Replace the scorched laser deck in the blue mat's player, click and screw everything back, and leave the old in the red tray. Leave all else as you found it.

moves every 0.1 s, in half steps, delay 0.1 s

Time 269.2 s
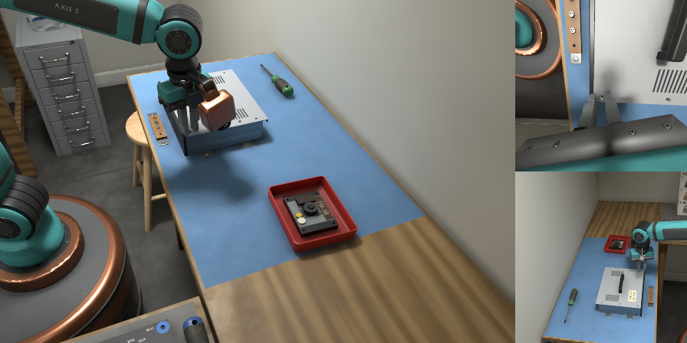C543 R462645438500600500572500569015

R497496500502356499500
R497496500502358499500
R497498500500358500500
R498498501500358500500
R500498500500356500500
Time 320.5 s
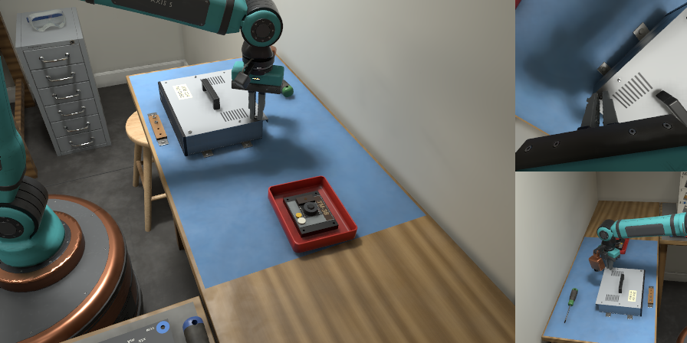C543 R500646453499600500402499517007

R496498501499644498500
R496498501500644500500
R496498501500644500500
R496498501500642500500
R496498501500642500500
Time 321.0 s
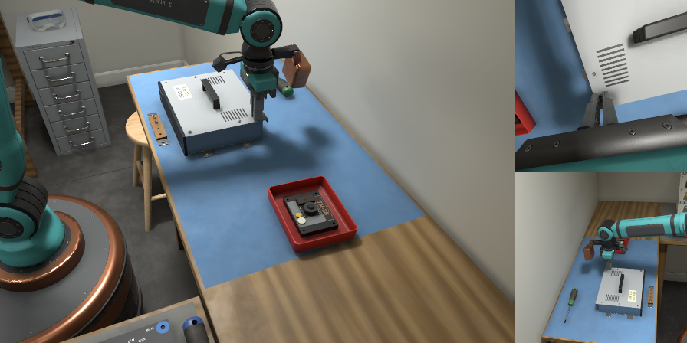C543 R500646453500600500476500597007

R496498501500642500500
R496498501500644500500
R496498501498644501500
R496498501498642501500
R496498501501642502500
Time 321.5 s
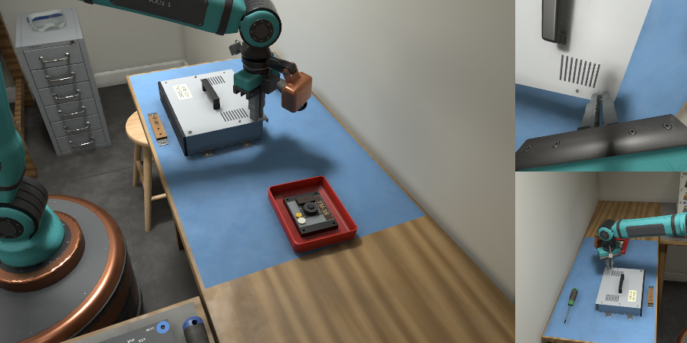C543 R500646453501600500572499569007

R496498501501642502500
R496498501501644502500
R496498501498644501500
R497498502498644501500
R497498502501642502500
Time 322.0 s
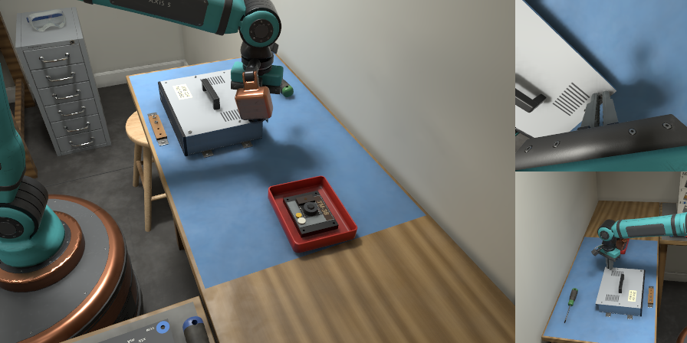C543 R500646453501600500598499482007

R497498502501642502500
R497498502501634502500
R496498501500596500500
R497498500500552500500
hold
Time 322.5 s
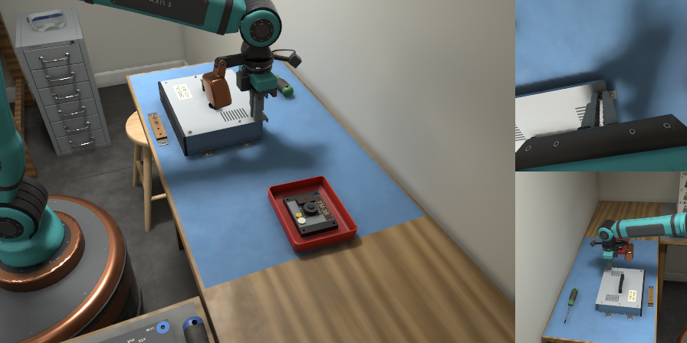C543 R500646453500600500540500409007

hold
hold
hold
R497498502500454500510
R497498502500406500508
R498496501500370500500
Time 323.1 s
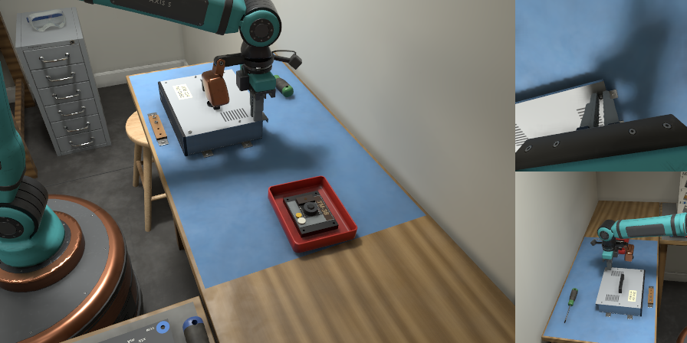C543 R499646453500600500538500407017

R497496500500360500500
R497494500500358500500
R497496500500356500500
R498496501500356500500
R498498501500356500500
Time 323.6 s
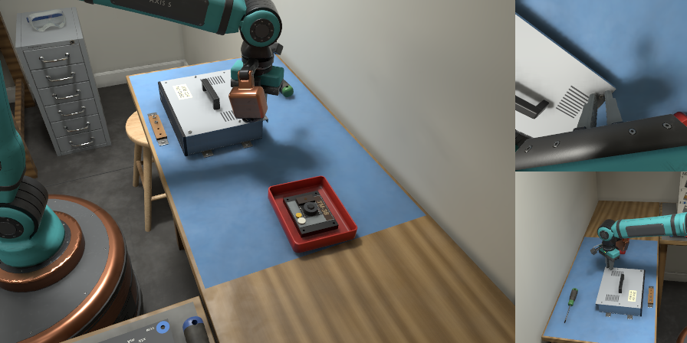C543 R499645453500600500598500481015

R497498502499358498500
R496498501500358497500
R496496501502358499500
R497496500500356500500
R498496501500356500500
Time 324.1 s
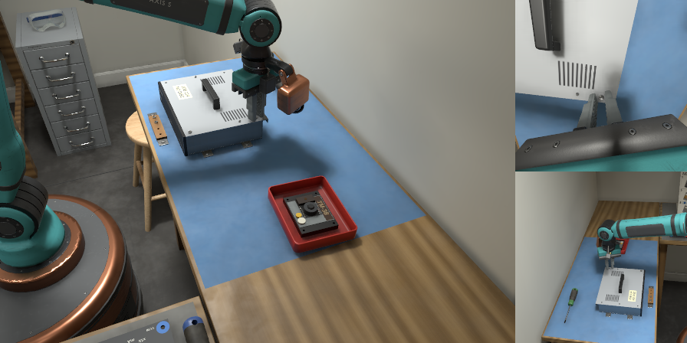C543 R499646453500600500573500568015

R498498501500356500500
R497498500500358500500
R497498500500358500500
R497496500502358499500
R498496501502356499500
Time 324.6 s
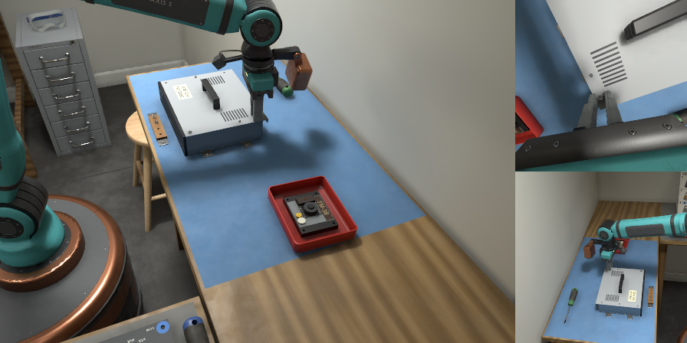C543 R499646453500600499468500595015

R498496501500356500500
R498498501500356500500
R497498500500358500500
R497498500500358500500
R497496500500358500500
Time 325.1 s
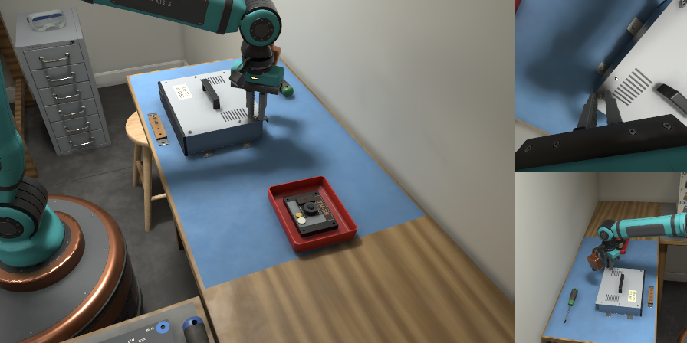C543 R499645453500600500402500519015

R498496501500358500500
R498498501500358500500
R498498501500356500500
R497500500498356501500
R497500500498364501500
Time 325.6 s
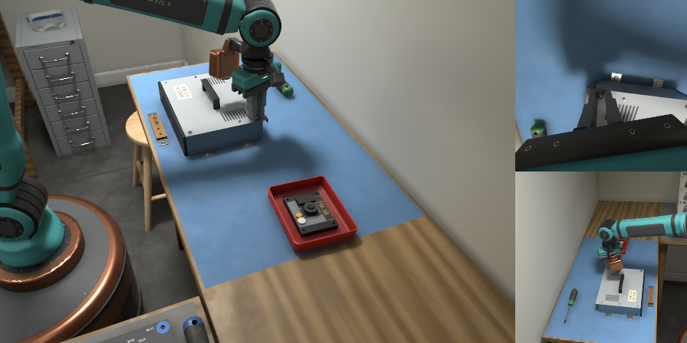C543 R499645453500600500434500425015

R498500501498404501500
R498498501500448500500
hold
hold
hold
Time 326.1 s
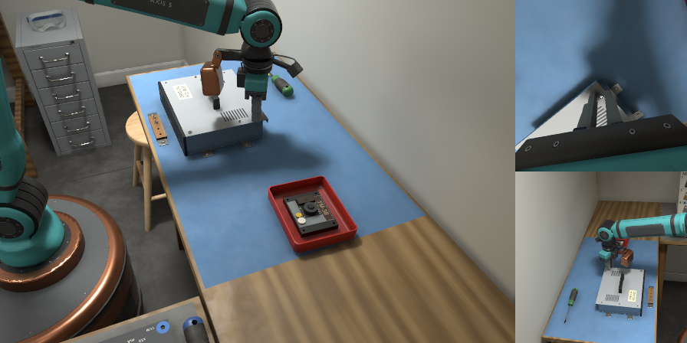C543 R500646453500600500493500400015

hold
R497498500500548500485
R497498500500594500500
R497498500500630500500
R497498500500640500500
